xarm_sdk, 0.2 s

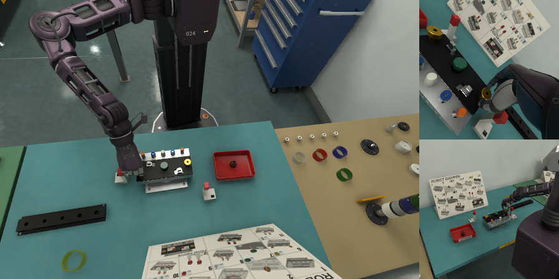R 519 -343 98, 0 0 -100, 100 5 0, 15, tips 13 20 105, 13 59 106, 5 37 62, -8 34 55, -18 33 50. Base. Camera 831 -291 749, -45 28 -85, 37 92 10
arm.set_servo_cartesian([518.7, -342.9, 97.5, 180.0, -0.1, 92.9])
arm.set_gripper_position(162)
arm.move_thumb(12.6, 19.6, 104.5)
arm.move_index(12.7, 58.6, 105.6)
arm.move_middle(5.4, 36.6, 62.2)
arm.move_ring(-8.1, 33.7, 55.5)
arm.move_little(-18.0, 32.9, 50.1)
base.move(0.0, 0.0, 0.0)

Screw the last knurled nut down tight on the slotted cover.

arm.set_servo_cartesian([519.0, -342.9, 97.4, 180.0, -0.1, 92.8])
arm.set_gripper_position(149)
arm.move_thumb(12.6, 20.6, 104.5)
arm.move_index(12.7, 56.6, 105.6)
arm.move_middle(5.3, 36.4, 61.9)
arm.move_ring(-8.1, 33.6, 55.6)
arm.move_little(-17.8, 32.9, 50.2)
